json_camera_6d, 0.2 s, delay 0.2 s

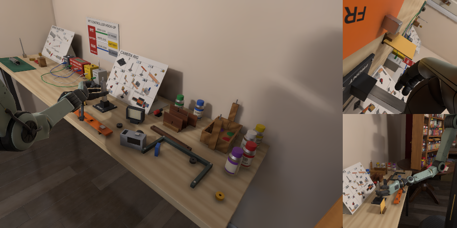R -387 -130 1042, 61 -22 76, -77 -39 50, 52, tips 19 19 149, 31 91 150, 8 91 150, -13 49 79. Base. Camera 1354, 11 -86 -50
{"arm": {"position": [-0.387, -0.130, 1.042], "rotation": [-0.193, 0.892, 0.408, -0.772, -0.395, 0.499], "gripper": 0.052, "thumb": [0.019, 0.019, 0.149], "index": [0.031, 0.091, 0.150], "middle": [0.008, 0.091, 0.150], "ring": [-0.013, 0.049, 0.079]}, "base": [0.000, 0.000, 0.000]}

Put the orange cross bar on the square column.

{"arm": {"position": [-0.391, -0.130, 1.036], "rotation": [-0.193, 0.893, 0.407, -0.771, -0.394, 0.500], "gripper": 0.050, "thumb": [0.019, 0.021, 0.149], "index": [0.031, 0.091, 0.150], "middle": [0.008, 0.091, 0.150], "ring": [-0.013, 0.049, 0.079]}, "base": [0.000, 0.000, 0.000]}
